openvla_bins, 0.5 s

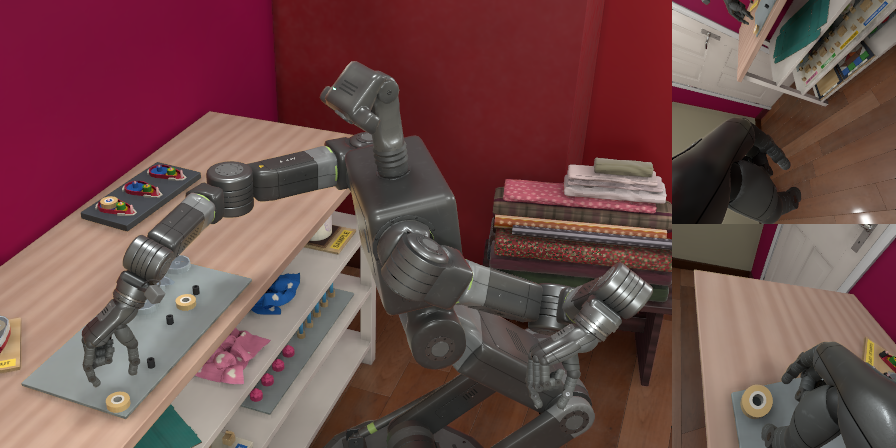R -405 274 1629, 11 93 35, -90 24 -37, 33, tips 15 14 124, 15 80 125, 6 43 74, -10 40 66, -21 39 60. L 358 296 1496, -3 99 12, 100 4 -9, 12, tips 15 -27 124, 16 -65 126, 7 -44 74, -10 -40 66, -21 -39 59. Base. Camera 1941, -1 -86 -51

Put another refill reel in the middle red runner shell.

130 140 121 127 128 127 87 128 128 128 128 128 128 128 128 128 128 128 128 128 128 128 128 128 128 128 128 128 32 128 128 128 128 128 128 128 128 128 128 128 128 128 128 128 128 128 128
